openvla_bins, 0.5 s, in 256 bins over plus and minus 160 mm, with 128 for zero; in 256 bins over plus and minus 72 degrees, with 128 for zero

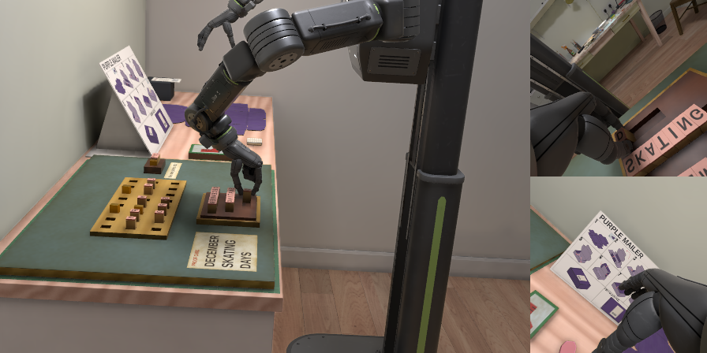R -140 -378 1984, -6 95 30, -100 -5 -2, 81, tips 13 -10 103, 18 89 104, 3 90 105, -11 90 102, -24 88 86. L -41 32 1529, -3 95 30, -100 -2 -2, 5, tips 13 -27 104, 14 -53 105, 6 -37 53, -8 -35 48, -18 -35 43. Base. Camera 1343, 6 -95 -30

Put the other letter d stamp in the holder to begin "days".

128 128 128 128 128 128 255 128 128 128 128 128 128 128 128 128 128 128 128 128 128 128 128 128 129 128 128 128 27 127 139 131 127 118 131 128 128 128 128 128 128 128 128 128 128 128 128
